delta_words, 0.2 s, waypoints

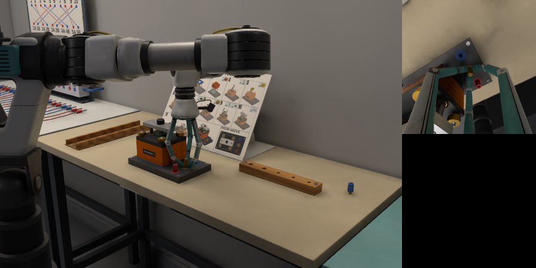R -50 502 1259, 0 100 -7, -23 -7 -97, 9, tips 0 -9 197, 11 7 199, -10 6 198. Base. Camera 532, 0 31 95, 100 1 0

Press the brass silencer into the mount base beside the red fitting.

R down 3 near 1 tipaway 0 open 3t500516494i475485489m523486490 B500500500
